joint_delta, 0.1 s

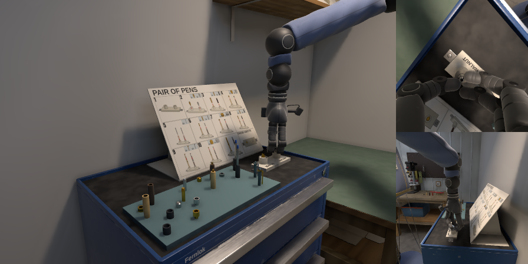R joints 112 59 -128 119 -69 -3 26, 635 -417 38, 4 -5 -100, -50 86 -6, 1, tips 0 -14 159, 15 12 161, -15 6 158. Torso joints 819. Base. Camera 304 400 312, 62 -75 -23, -77 -63 -2

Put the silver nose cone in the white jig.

R497500500499502498499499t500505497i500492495m500500500 B500500500
